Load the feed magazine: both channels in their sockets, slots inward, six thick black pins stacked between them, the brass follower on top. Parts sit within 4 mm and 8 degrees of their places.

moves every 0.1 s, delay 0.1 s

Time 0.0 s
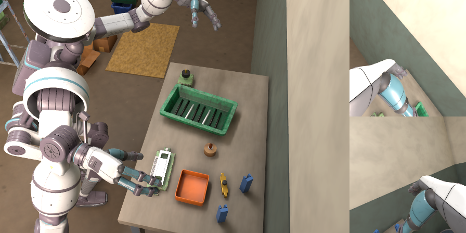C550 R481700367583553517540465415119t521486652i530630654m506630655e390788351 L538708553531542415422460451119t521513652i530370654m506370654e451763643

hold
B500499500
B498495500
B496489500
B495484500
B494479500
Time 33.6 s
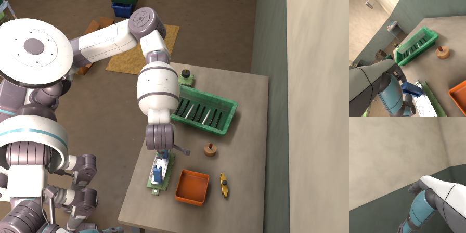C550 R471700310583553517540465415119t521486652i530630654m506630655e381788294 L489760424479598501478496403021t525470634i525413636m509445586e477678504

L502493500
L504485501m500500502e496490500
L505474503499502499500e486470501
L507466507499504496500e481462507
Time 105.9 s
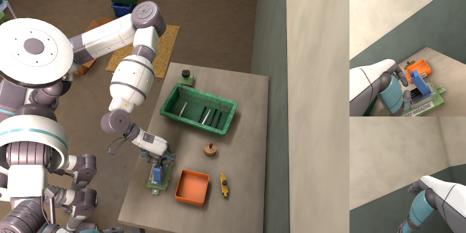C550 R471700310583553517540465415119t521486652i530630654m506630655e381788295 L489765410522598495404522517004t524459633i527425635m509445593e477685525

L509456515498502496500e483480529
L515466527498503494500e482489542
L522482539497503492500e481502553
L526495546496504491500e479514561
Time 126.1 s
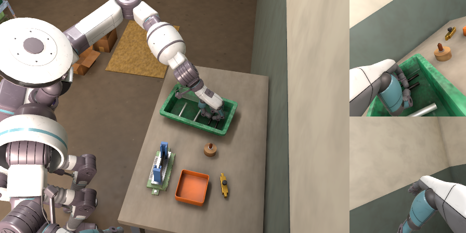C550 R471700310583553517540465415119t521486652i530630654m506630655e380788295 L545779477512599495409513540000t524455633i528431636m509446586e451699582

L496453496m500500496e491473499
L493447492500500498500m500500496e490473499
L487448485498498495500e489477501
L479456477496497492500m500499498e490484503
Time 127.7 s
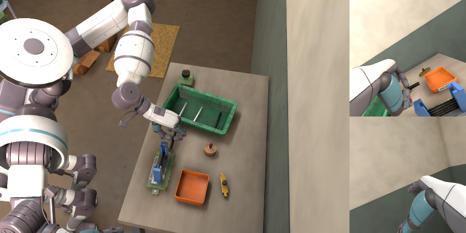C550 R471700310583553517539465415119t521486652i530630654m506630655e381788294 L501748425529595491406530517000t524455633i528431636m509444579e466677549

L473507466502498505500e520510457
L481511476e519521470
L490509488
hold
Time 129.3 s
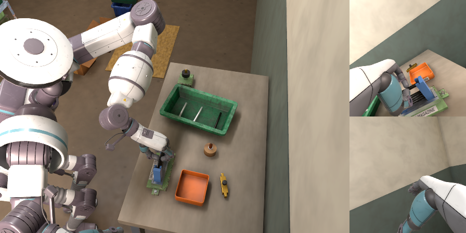C550 R471700310583553517540465415119t521486652i530630654m506630655e381788294 L489759410523597496404523517000t524455633i527430636m509444579e476684527

L500515500e503507496
L500507500e501502498
Le501503501
L500500500
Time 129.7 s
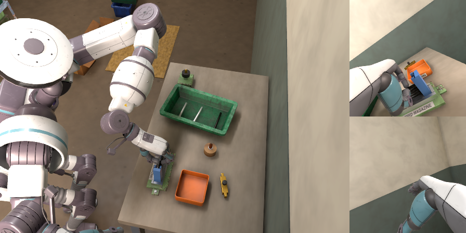C550 R471700310583553517540465415119t521486652i530630654m506630655e381788294 L489765410523597496404523517000t524455633i527430636m509444579e478687526

hold
hold
hold
Lt501497499i501502499
Lt500501500i500501500
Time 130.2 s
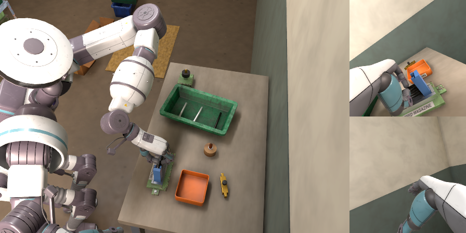C550 R471700310583553517540465415119t521486652i530630654m506630655e381788295 L489765410523597495404523517000t524454633i527430636m509444579e478688526

Li500499500
Lt500501500
Lt500501500i500498500
Lt500502500i500498500
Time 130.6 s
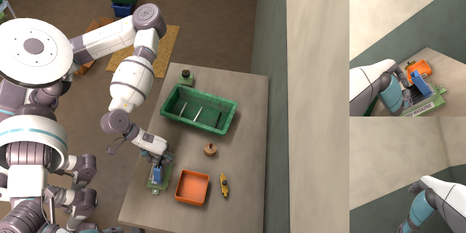C550 R471700310583553517540465415119t521486652i530630654m506630655e381788295 L489765410523597496404523517000t524455633i527430636m509444579e478688526

Lt500505500i499496500
Lt500503500i499495500m500501505
Lm500502508
Lm500502509
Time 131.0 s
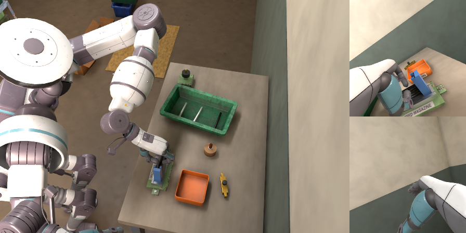C550 R471700310583553517540465415119t521486652i530630654m506630655e381788295 L489765410523597496404523517004t524459633i526425636m509445581e478688526

Lm500500507
Lm500500506
L500496500
L500489499
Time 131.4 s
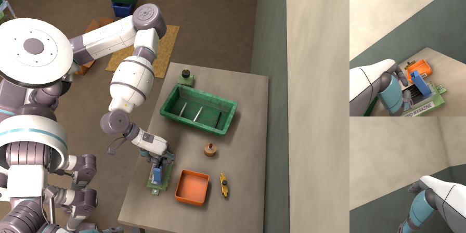C550 R471700310583553517540465415119t521486652i530630654m506630655e381788295 L489765410523597496404523517004t524459633i526424636m509446591e478688526

L502477500e494486504
L505464503499498500500m500499501e490479508
L512461511498494498500i500501499e489480516
L521469521495490497500e489489522
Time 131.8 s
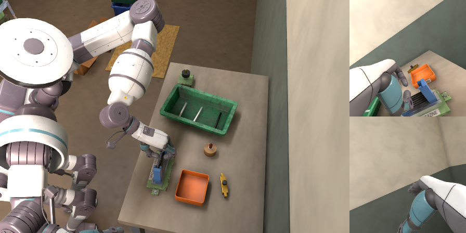C550 R471700310583553517540465415119t521486652i530630654m506630655e381788295 L490753410523597495404524514004t524459633i526424636m509446593e475682528

L528481528493487496500e491498525
L530492530493485496500e495505522
L529499529492484496500e497509518
L528501527492483496500e499512516
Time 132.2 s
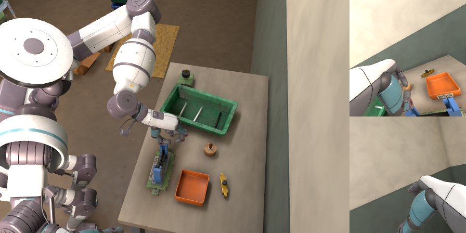C550 R471700310583553517540465415119t521486652i530630654m506630655e381788295 L502746422529595491405529493004t524459633i526424635m509445593e472681538

L528501528492483497500e498511515
L528501528492484497500e497509515
L528501528492484497500
L529501528492484498500
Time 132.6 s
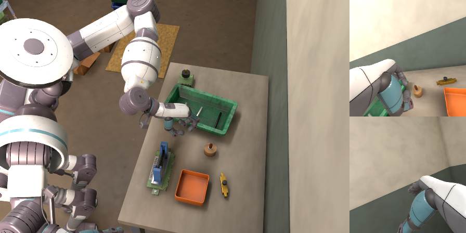C550 R471700310583553517540465415119t521486652i530630654m506630655e381788294 L515746433536592486411530466004t524459633i526424635m509445593e471685545

L529501529492483499500e498511513
L529501528492483500500e498510512
L529500528492484501500e498512512
L530500529492484501500e498512511
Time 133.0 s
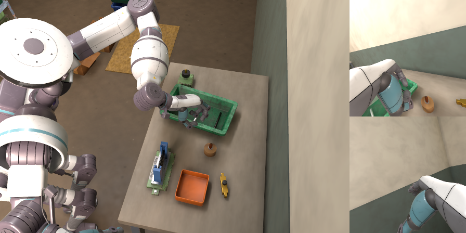C550 R471700310583553517540465415119t521486652i530630654m506630655e381788294 L526746444540591484420525445004t524459633i526424635m509445593e470691551

L531500529492483501500e498508509
L531501529492483502500
L530502529493483503500
L530505528493483503500e501509503
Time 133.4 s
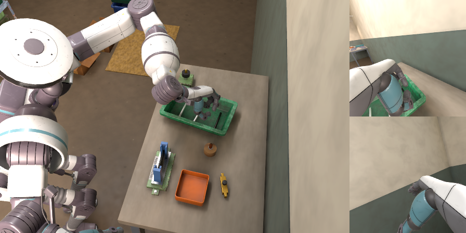C550 R471700310583553517540465415119t521486652i530630654m506630655e381788294 L541746457541590483438513423004t524459633i526424635m509445593e469695555

L528515526494484503500
L524528523494485503500
L518543517495487503500e507526497
L513550512497491502500e506527498
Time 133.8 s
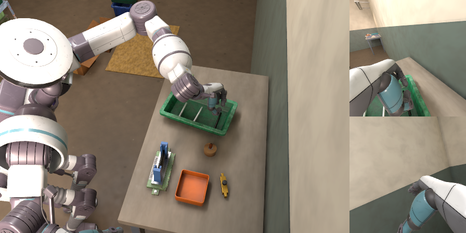C550 R471700310583553517540465415119t521486652i530630654m506630655e381788294 L551753467540590483455503411004t524459633i526424635m509445593e471702556

L508547507e505526498
L503540503500499500500e503522500
L501524501
L499511500
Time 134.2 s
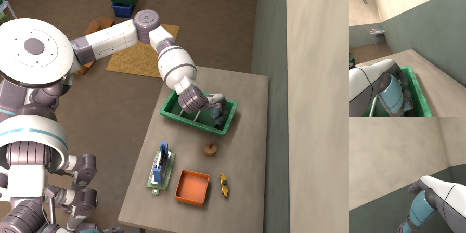C550 R471700310583553517540465415119t521486652i530630654m506630655e381788294 L555774470539591484462500407004t524459633i526424635m509445593e473713555

hold
L500500500
hold
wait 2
L502504499500499500500
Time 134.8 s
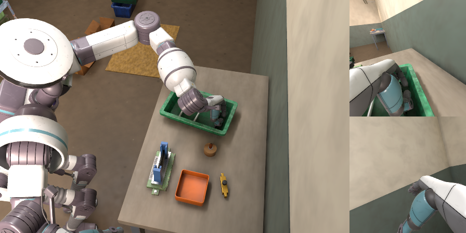C550 R471700310583553517540465415119t521486652i530630654m506630655e381788294 L555775470539591484462500407004t524459633i526424635m509445593e473714555

L503509499500498500500
L503514499
L501515500
L499510500
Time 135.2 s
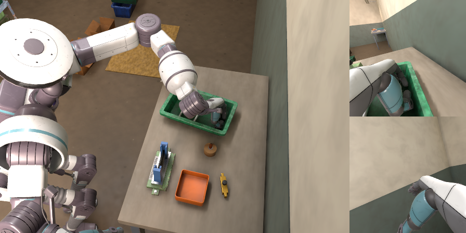C550 R471700310583553517540465415119t521486652i530630654m506630655e381788294 L556778470539591485464500407004t524459633i526424635m509445593e474717554

L497504501
L496500502e498496503
L494500502
L492500503
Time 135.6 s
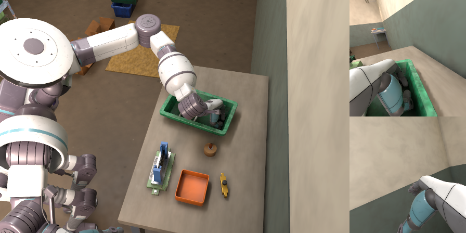C550 R471700310583553517540465415119t521486652i530630654m506630655e381788294 L555781471540591485464500407004t524459633i526424635m509445593e473718555

L491501504
L491500504
L490500503
L490500503
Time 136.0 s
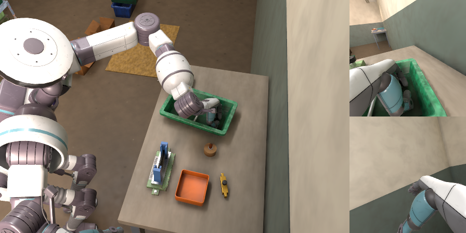C550 R471700310583553517540465415119t521486652i530630654m506630655e381788295 L551781472540590485464500407004t524459633i527424635m509445593e472718557

L490500503
L491500504
L491500503e497496505
L491500503
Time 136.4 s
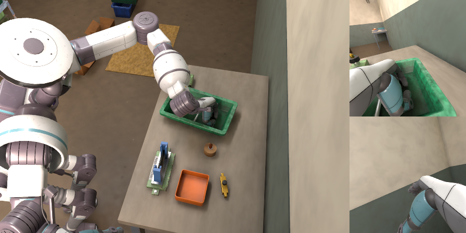C550 R471700310583553517540465415119t521486652i530630654m506630655e381788295 L547781474540590485464500407004t524459633i527424635m509445593e471718560

L491500503
L491500504
L491500504
L494499502
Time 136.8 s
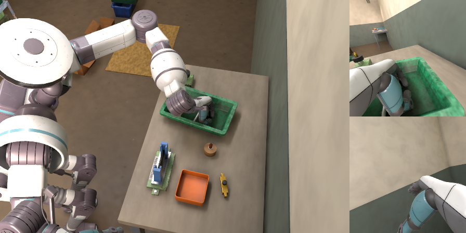C550 R471700310583553517540465415119t521486652i530630654m506630655e381788295 L543781475540590485464500407004t524459633i527424635m509445593e469717562

L498497500
L499491500500501501500
L499487500501503501500
L498489500504508502500e497488503
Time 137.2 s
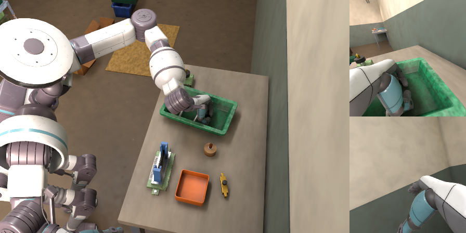C550 R471700310583553517540465415119t521486652i530630654m506630655e381788295 L542778476539591484463500407004t524459633i527424635m509445593e468717563

L499494500507513503500e496486504
L499498500508516503500e495487505
L499499500508517503500
L499499500507517503500
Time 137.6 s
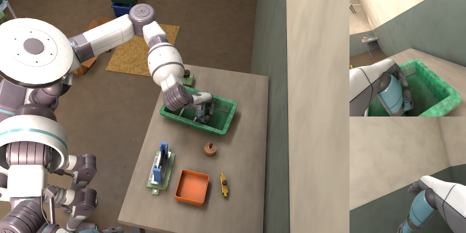C550 R471700310583553517540465415119t521486652i530630654m506630655e381788295 L541776476533594487446507416004t524459633i527424635m509445593e467711565

L500498500507516503500
L499499500506516504500e493491508
L499499500506517504500
L499499500506517504500
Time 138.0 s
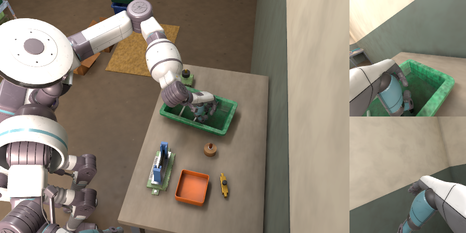C550 R471700310583553517540465415119t521486652i530630654m506630655e381788294 L540776476525596490427512433004t524459633i527424635m509445593e464708568

L500498500505517504500e492491508
L500499501505517504500
L499499501504517504500
L499500500504517505500
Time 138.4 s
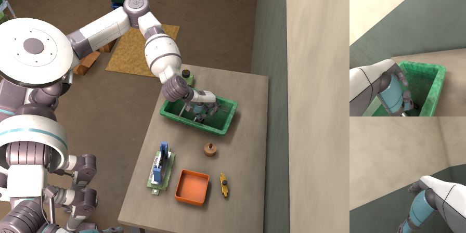C550 R471700310583553517540465415119t521486652i530630654m506630655e381788295 L540776476517598493412512455004t524459633i527424635m509445593e461704572

L500498500504517505500
L500498501503517505500e491495509
L499499501503518505500
L499499500502518505500
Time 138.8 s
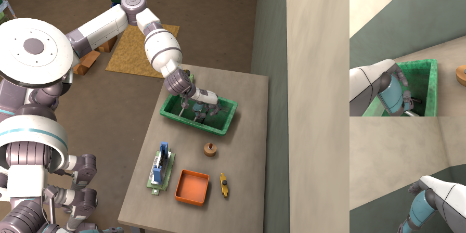C550 R471700310583553517540465415119t521486652i530630654m506630655e381788295 L539775476509599496403508476004t524459633i527424635m509445593e458703576

L499499500502517505500e493497507
L500499501502517505500
L500499501502517505500
L500500501501517506500
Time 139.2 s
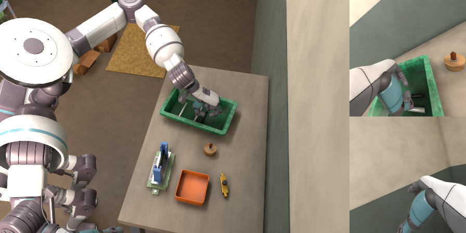C550 R471700310583553517540465415119t521486652i530630654m506630655e381788295 L539775476500600500400500506004t524459633i527424635m509445593e455701579

L500499501501517506500e496498504
L499499501500517506500
L498499500500516506500
L498500500500510504500
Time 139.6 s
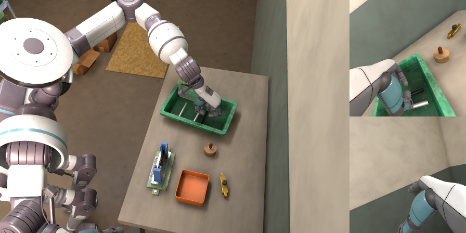C550 R471700310583553517540465415119t521486652i530630654m506630655e380788295 L538774477492600502405492530004t524459633i527424635m509445593e454701580

hold
hold
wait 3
L500501500
hold
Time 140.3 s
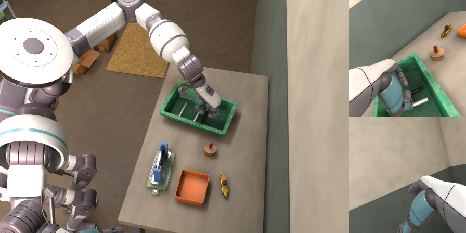C550 R471700310583553517540465415119t521486652i530630654m506630655e380788295 L538774477490599503407489536004t524459633i527424635m509445593e454702580

hold
hold
L498504501502504504500
L496509502504508508500
L498512502503506506500
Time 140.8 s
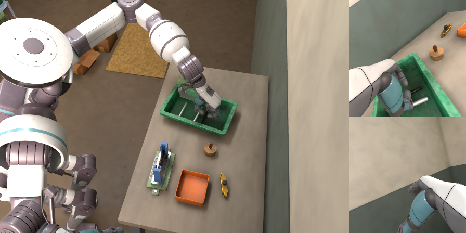C550 R471700310583553517540465415119t521486652i530630654m506630655e380788295 L537775477488599504408487538004t524459633i527424635m509445593e454702580

L499512501e503502497
L500511500e502502498
L500508500e502502498
L500505500
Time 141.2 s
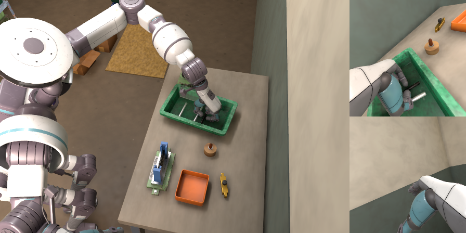C550 R471700310583553517540465415119t521486652i530630654m506630655e381788295 L536780478483598508411481542004t524459633i527424635m509445593e456703578

L499504500501500501500i500499501
Li500499502
Li500498502
L499504500500500500500t500499500i500499502
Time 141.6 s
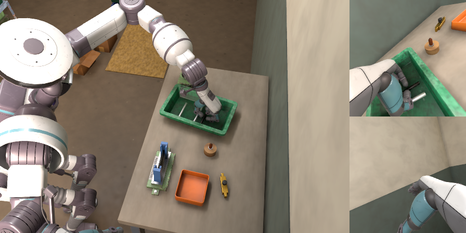C550 R471700310583553517540465415119t521486652i530630654m506630655e381788294 L536780478483598508411481542004t524459633i527425634m509445593e456703578

L499504500499500499500t500495500i500503501
L498504500499500497500
L498504501499500496500t500496500i500504501
L498504501499500496500t500497500i500503501
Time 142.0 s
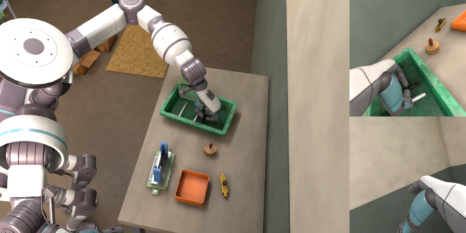C550 R471700310583553517540465415119t521486652i530630654m506630655e381788295 L536781477486599506411484542000t524455633i527428634m509445593e455704579

L498504501498500496500t500502500i500500501
L499504501498500497500t500500499m500500499
Lt500498499i500502499m500500496
L499503500
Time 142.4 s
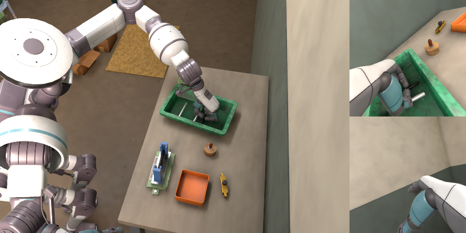C550 R471700310583553517540465415119t521486652i530630654m506630655e381788294 L536781477491600503410491542000t524455633i527430635m509445593e453705582

L499499500m500500496
L499493501t501497499i501503499m500500496
L499481501500500499500t501496499i501504499m500500496
L499467499t501496498m500500496e495484501
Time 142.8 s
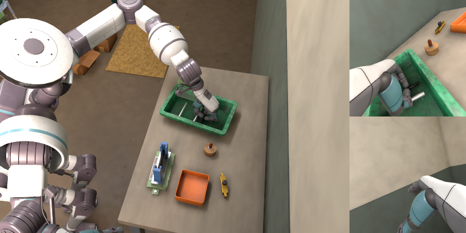C550 R471700310583553517540465415119t521486652i530630654m506630655e381788294 L536780478491600504410491542000t524454633i527430635m509445587e453705582

L497456496500500499500m500500496e494477500
L494449493499500497500t500495498i500505498m500500496e492474500
L490451489497498492500m500500496
L487459486495497487500t501495498
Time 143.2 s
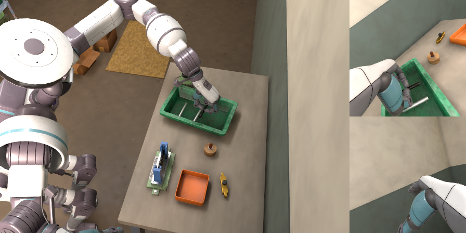C550 R471700310583553517540465415119t521486652i530630654m506630655e381788294 L535763476494600503410494542000t524454633i527430635m509445582e450697583

L484471482494497484500
L482481479493497483500i501505497m500499499
L480491475493497483500
L477495471492497484500e502511502
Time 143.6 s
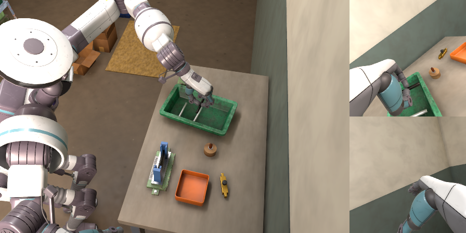C550 R471700310583553517540465415119t521486652i530630654m506630655e381788294 L529749469516599494409517538000t524454633i527430636m509445579e445694587

L474498466492496484500e511514494
L471500462492495485500e520517486
L469502457494495490500e529511475
L469501454496495495500e536504462
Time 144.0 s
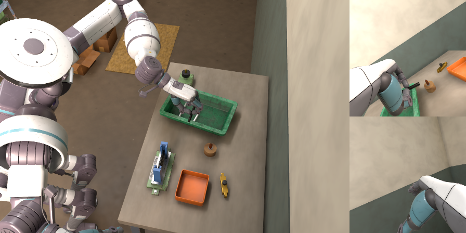C550 R471700310583553517540465415119t521486652i530630654m506630655e381788294 L519747455539591485414542529000t524454633i527430636m509444579e449700584

L469501453498494501500e538492452
L470499453500494506500e537483444
L471500453504494511500e535477438
L472499453505495514500e530476435
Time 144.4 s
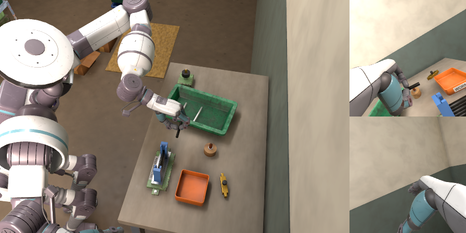C550 R471700310583553517540465415119t521486652i530630654m506630655e381788294 L505747435541590484412543520000t524454633i527430636m509444579e464698566

L472501453505496514500e525480436
L473500455505497511500
L478506465503498507500
L484510476501499503500
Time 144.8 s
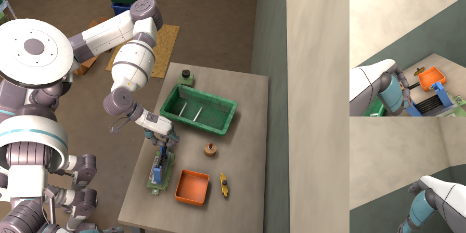C550 R471700310583553517539465415119t521486652i530630654m506630655e381788294 L494748418526596492405527516000t524454633i527430636m509444579e475690539

L492508489
L498503497
hold
hold
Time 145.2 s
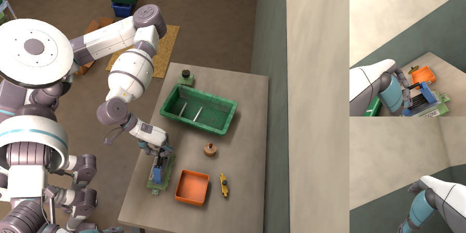C550 R471700310583553517540465415119t521486652i530630654m506630655e381788294 L488751410522597494404522515000t524454633i527430636m509444579e478690529

hold
L501504500498502501500t501496499
L501509500496503501500
L501512501497503501500e500510508
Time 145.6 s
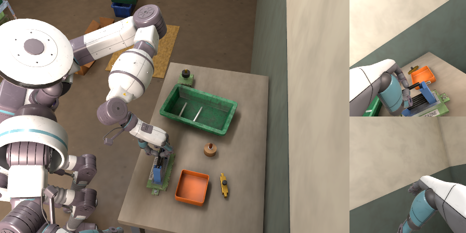C550 R471700310583553517540465415119t521486652i530630654m506630655e381788294 L488752409521598493404522516000t524454633i527430636m509444579e478692531

L500512501498502500500
L500514500
L500517500
L500516500
